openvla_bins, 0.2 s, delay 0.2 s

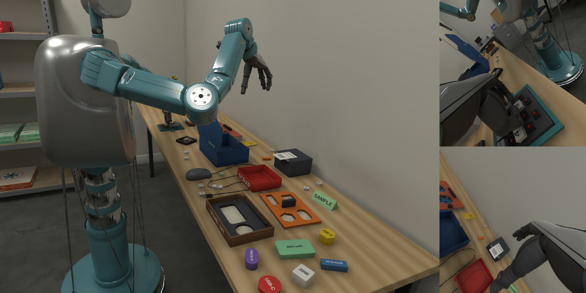R 126 -207 1030, -1 92 40, 76 -26 60, 96, tips 15 -12 123, 21 106 124, 4 106 125. L -314 -136 1716, -2 94 35, -36 -33 87, 5, tips 18 -33 106, 18 -62 108, 6 -44 74. Base. Camera 1358, 3 -93 -38

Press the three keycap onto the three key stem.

128 128 128 128 128 128 255 128 128 128 128 128 128 128 128 128 128 129 129 128 128 128 0 128 128 128 129 130 128 128 128 128 128 128 128
